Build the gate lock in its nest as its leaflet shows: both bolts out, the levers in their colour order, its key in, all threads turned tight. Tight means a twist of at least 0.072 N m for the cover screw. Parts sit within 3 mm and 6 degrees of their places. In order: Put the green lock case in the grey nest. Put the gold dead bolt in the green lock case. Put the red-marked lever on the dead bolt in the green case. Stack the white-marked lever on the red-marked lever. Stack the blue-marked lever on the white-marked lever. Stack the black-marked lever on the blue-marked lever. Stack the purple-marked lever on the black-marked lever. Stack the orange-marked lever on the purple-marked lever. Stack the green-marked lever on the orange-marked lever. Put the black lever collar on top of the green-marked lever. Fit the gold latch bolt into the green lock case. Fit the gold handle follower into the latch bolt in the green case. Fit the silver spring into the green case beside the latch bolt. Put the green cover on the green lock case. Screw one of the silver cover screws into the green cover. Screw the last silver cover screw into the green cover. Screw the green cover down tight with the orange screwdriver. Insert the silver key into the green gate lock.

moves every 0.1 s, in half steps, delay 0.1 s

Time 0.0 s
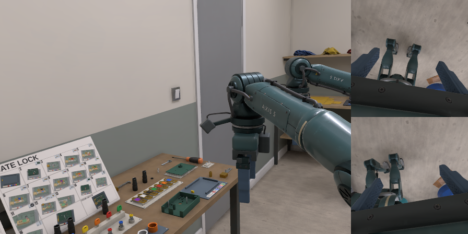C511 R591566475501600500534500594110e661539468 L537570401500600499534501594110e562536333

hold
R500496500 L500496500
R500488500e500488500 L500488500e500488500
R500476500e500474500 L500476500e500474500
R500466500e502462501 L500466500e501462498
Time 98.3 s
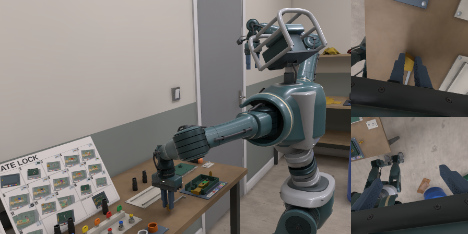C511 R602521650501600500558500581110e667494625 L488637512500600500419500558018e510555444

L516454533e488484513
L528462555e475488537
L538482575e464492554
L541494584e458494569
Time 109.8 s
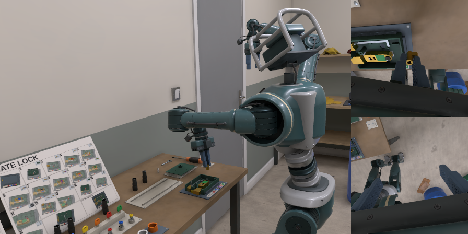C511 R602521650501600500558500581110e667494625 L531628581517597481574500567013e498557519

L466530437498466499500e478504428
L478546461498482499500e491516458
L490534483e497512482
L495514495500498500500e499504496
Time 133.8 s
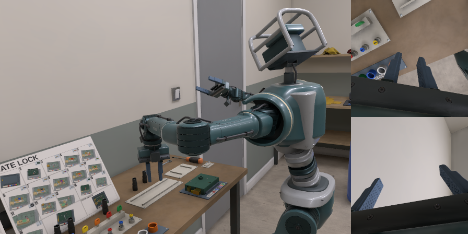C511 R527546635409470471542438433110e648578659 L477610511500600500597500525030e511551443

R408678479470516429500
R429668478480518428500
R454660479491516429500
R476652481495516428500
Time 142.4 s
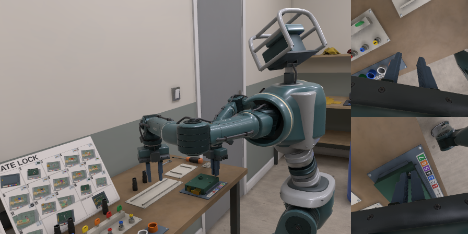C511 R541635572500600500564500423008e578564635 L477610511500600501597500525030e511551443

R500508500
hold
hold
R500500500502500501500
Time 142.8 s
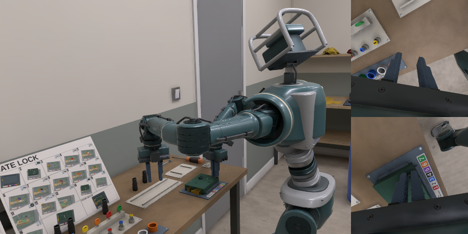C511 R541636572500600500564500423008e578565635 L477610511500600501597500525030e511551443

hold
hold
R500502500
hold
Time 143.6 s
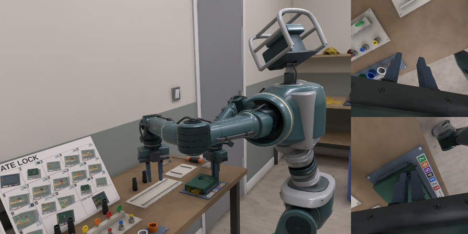C511 R541637572500600500553501415008e578566635 L477610511500600501597500525030e511551443

R499504502498614499500
R499504502498618499500
R499504502498618499500
R499504502498620499500e504516499
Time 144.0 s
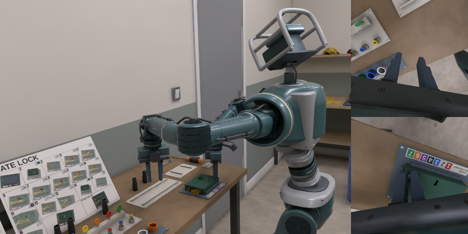C511 R541637571500600500473500404008e580571635 L477610511500600501597500525030e511551443

R499504502498620499500
R499504502500620500500
R499504504501620498500
R499504504499620498500
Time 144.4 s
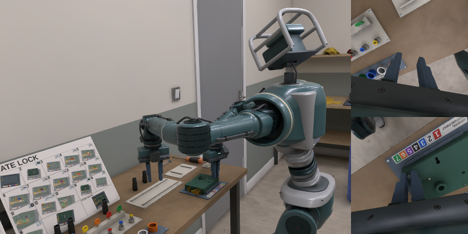C511 R541637571500600500410500457008e580575635 L477610511500600501597500525030e511551443

R499504504498620499500
R499504502498620499500
R501504502500620500500
R501504502500620500500
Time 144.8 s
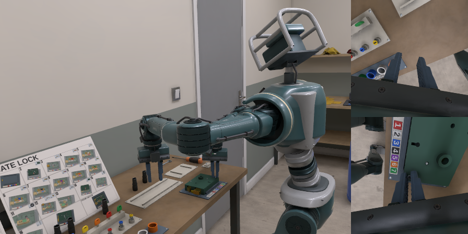C511 R541637571499600500409499541008e582581634 L477610511500600501597500525030e511551443

R501504502498620499500e510526494
R501504502498620499500
R501504502499620498500
R501502502499618498500
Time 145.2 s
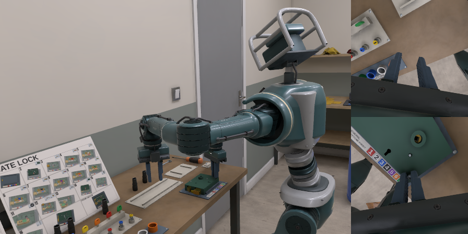C511 R540637571499600501472499596008e584587632 L477610511500600501597500525030e511550443

R501502502498620499500
R501502502498620499500
R501502502498620499500e508522492
R501502502498620499500e505510497
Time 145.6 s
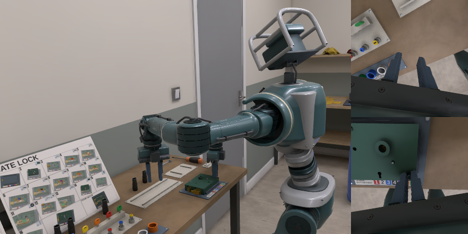C511 R540637571500600500554500584008e587593629 L477610511500600501597500525030e511551443

R501502502498618499500e501498502
R501502502498618499500e502504499
R501502502498618499500
R501502502498610499500
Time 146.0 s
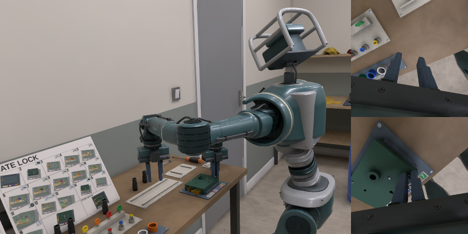C511 R541637571500600500599500514008e587595629 L477610511500600501597500525030e511551443

R499502502500572500500
hold
R499502502500504500500
hold
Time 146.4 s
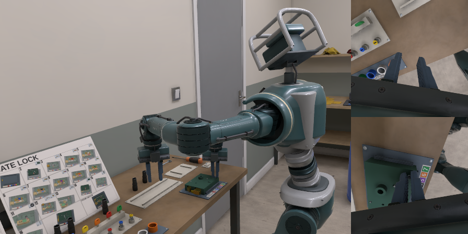C511 R541637571500600500598500482008e589598627 L477610511500600501597500525030e511551443

R499504502500500500506
R499504502500494500500
R502506501501480498500e496490507
R500502500502442501500
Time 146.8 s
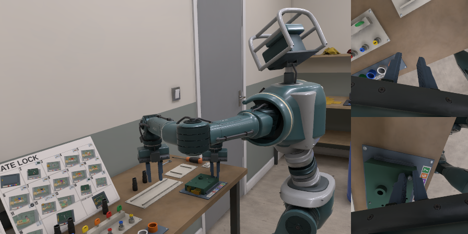C511 R541637572500600500599500488014e588598627 L477610511500600500597500525030e511551443

R500500500502404501500
R500500500502384501500
R500500500500378500500e485460517
R501500498500378500500
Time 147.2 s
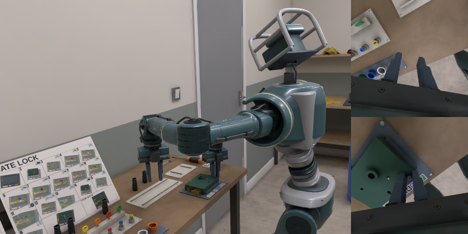C511 R541638572500600500579500561014e586591631 L477610511500600501597500525030e511551443

R500500500502380501500
R500500500502378501500
R500500500502378501500
R500500500502380499500e488466507
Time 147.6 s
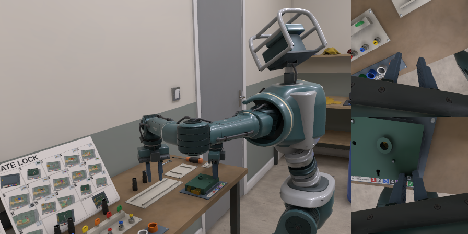C511 R541638572500600500503500600014e584584633 L477610511500600501597500525030e511551443

R500500500502380501500
R498500499500380500500
R501500498500380500500
R500500500502380501500
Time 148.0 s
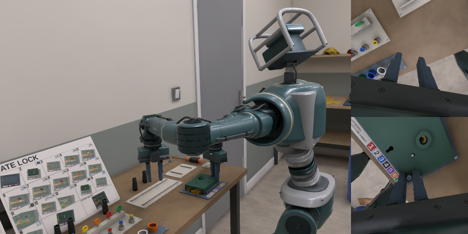C511 R541638572500600500425500566014e582578634 L477610511500600501597500525030e511551443

R500500500502380501500e489466503
R500500500502380501500
R500500500502380501500
R501500498502380501500
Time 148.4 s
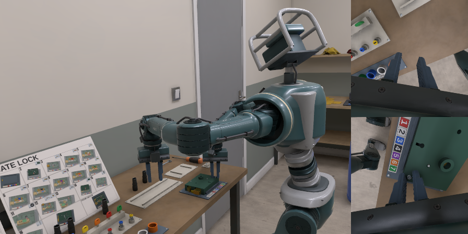C511 R541638572500600500401500485014e580572635 L477610511500600501597500525030e511551443

R500500500502378501500
R500500500502378501500
R500500500502378501500
R500500500502380501500e492474498
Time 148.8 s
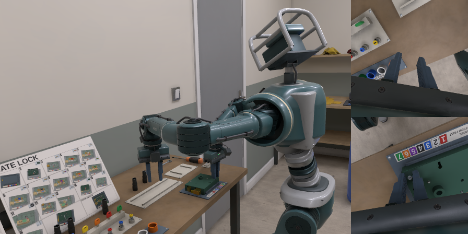C511 R541638572500600501449500414014e579568635 L477610511500600501597500525030e511551443

R500500500502378501500
R500500500500380500500
R500500500500380500500
R500500500502380501500
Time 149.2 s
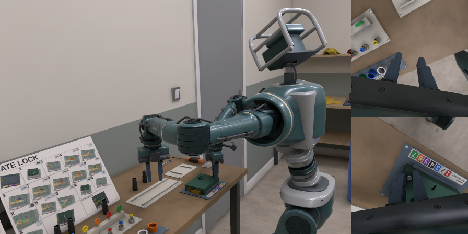C511 R541638572500600500534500406014e578564635 L477610511500600501597500525030e511551443

R500500500502388501500
R500500500500428500500
R500500500500472500500
hold
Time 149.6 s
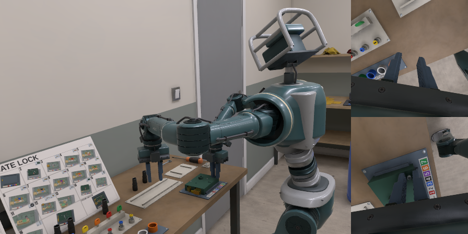C511 R541638572500600500578500437014e577562634 L477610511500600501597500525030e511551443

hold
R500500500500550500486e500500500
R500500500498598499500
R500500500498620499500
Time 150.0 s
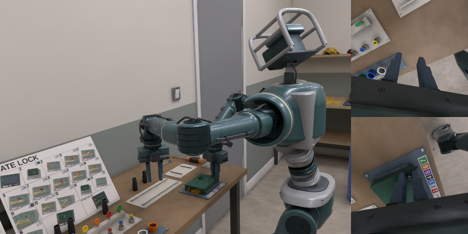C511 R541638572500600500552500414008e577563634 L477610511500600501597500525030e511551443

R500500500498622499500
R500500500498624499500
R500500500498622499500e504514501
R500500500498622499500
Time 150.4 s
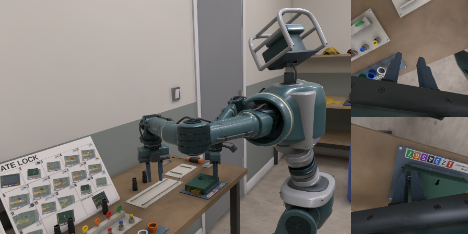C511 R541638572500600500466500406008e578567635 L477610511500600501597500525030e511551443

R500500500498622499500
R499500502498622499500
R499500502498622499500
R499500502498622499500
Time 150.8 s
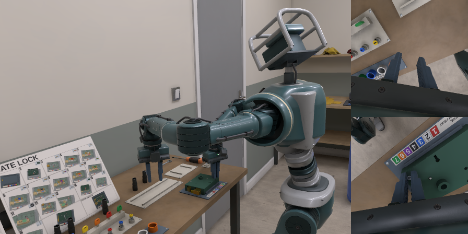C511 R541638572500600500406500466008e580572635 L477610511500600501597500525030e511551443

R499500502500624500500e504516499
R499500502500624500500
R499500502498622499500
R499500502498622501500
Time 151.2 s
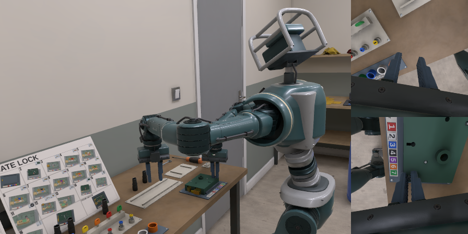C511 R541638571500600500415500552008e581576634 L477610511500600501597500525030e511551443

R499500502499624502500
R501500502500624500500
R501500502498622499500
R499500502498622499500e510526494
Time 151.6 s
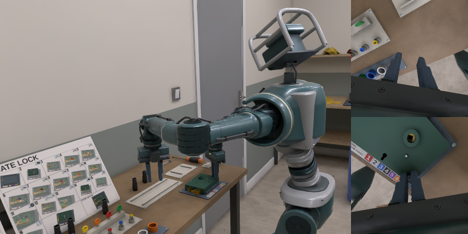C511 R541638572500600500488499599008e583583633 L477610511500600501597500525030e511551443

R499500502498622499500
R500500500498622499500
R500500500498622499500
R500500500498622501500e513532491
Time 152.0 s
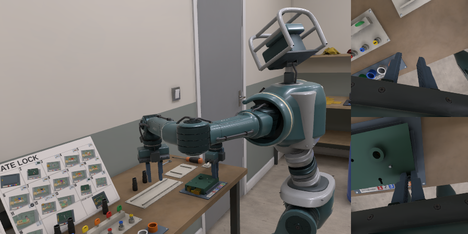C511 R541638572500600501569499573008e585589631 L477610511500600501597500525030e511550443

R499500502498622501500
R499500502498622501500
R499500502499616502500
R499500502500574500500
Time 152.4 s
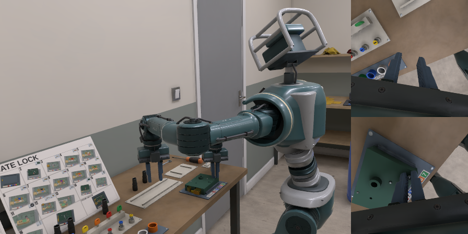C511 R541638572500600500600500494008e588597628 L477610511500600501597500525030e511551443

hold
hold
hold
R499500502501450502510e492478514
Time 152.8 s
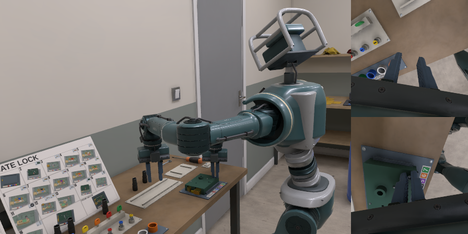C511 R541638572500600500598500482008e588598627 L477610511500600501597500525030e511551443

R500500500501402502506
R500500500502380501500
R501500498502378499500
R500500500502378501500e488460515
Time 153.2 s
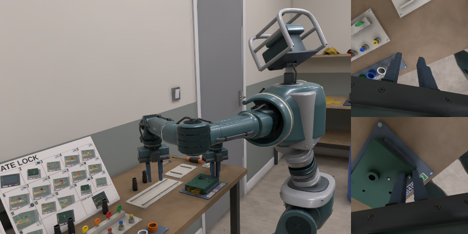C511 R541638572500600501583500556014e586591631 L477610511500600501597500525030e511551443

R500500500500378500500
R500500500500380500500
R501500498502378499500
R501500498502378501500
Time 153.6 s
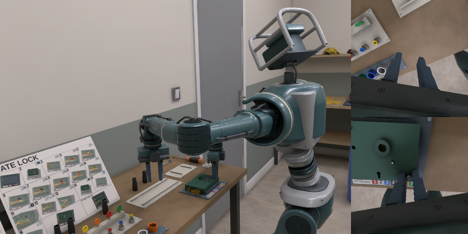C511 R541638572500600500509500600014e584584633 L477610511500600501597500525030e511550443

R500500500502378501500
R500500500502378501500e490466508
R500500500502380499500
R500500500502380501500
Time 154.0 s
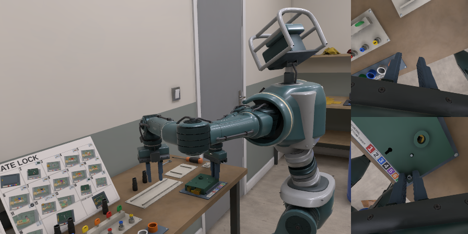C511 R541638572500600501429499571014e581577634 L477610511500600501597500525030e511551443

R500500500500380500500
R500500500500378500500
R500500500502378501500
R500500500502380501500e490470499
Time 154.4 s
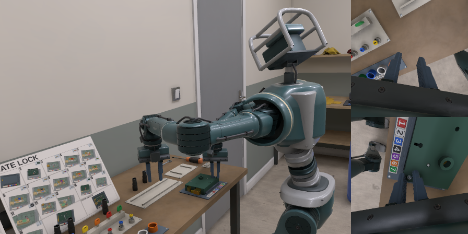C511 R541638572500600500401500490014e580573635 L477610511500600501597500525030e511551443

R501500498502380501500
R498500499502380501500
R500500500502380501500
R500500500502378501500
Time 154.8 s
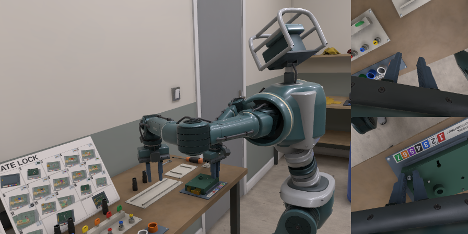C511 R541638572500600500444500417014e578568635 L477610511500600501597500525030e511551443

R500500500502380501500
R500500500500380500500
R500500500500378500500e494476498
R499500502502380501500
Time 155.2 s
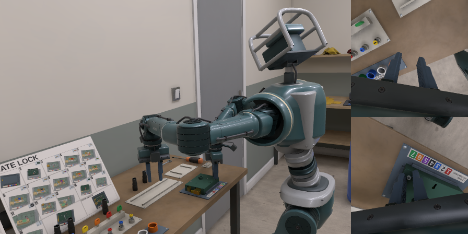C511 R541638572500600500529500404014e577564634 L477610511500600501597500525030e511551443

R500500500502388501500
R501500498500428500500
R500500500
R500500500500496500500
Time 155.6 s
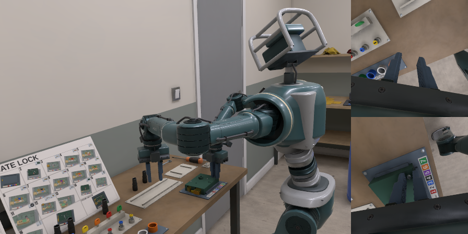C511 R541638572500600500574500433014e577562634 L477610511500600501597500525030e511551443

hold
R500500500500508500486
R500500500500550500500
R500500500498594499500
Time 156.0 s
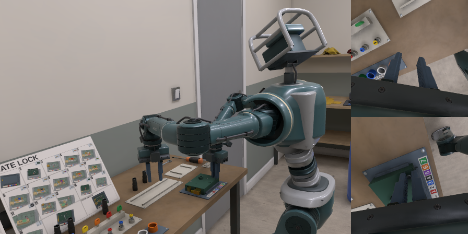C511 R541638572500600501564500423008e577562634 L477610511500600501597500525030e511551443

R500500500498616499500
R500500500498620499500e504514501
R500500500498620499500
R500500500498622499500
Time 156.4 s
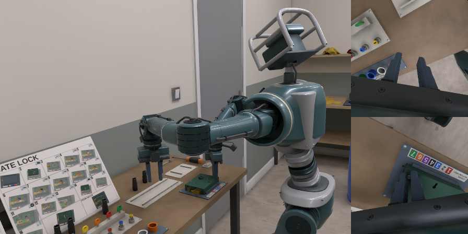C511 R541638572500600501483501401008e578566635 L477610511500600501597500525030e511550443

R500500500498620499500
R500500500498622499500e504514501
R500500500498622499500
R500500500498620501500
